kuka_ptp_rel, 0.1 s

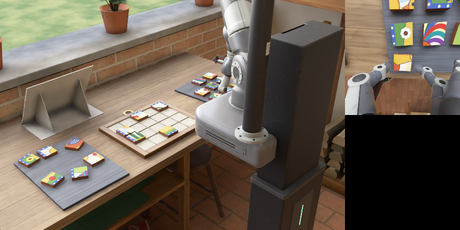R joints 23 41 -24 115 22 36 9, 414 -332 60, 0 0 -100, 5 -100 0, 61, tips 0 -43 176, 30 125 157, 0 41 178, -30 124 157. Torso joints 820. Base. Camera -649 971 906, 65 -58 -49, -67 -74 -2

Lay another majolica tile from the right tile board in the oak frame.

PTP_REL {A1 0.44, A2 0.79, A3 0.50, A4 -0.25, A5 0.60, A6 -0.65, A7 -0.19}
GRIP(61.5)
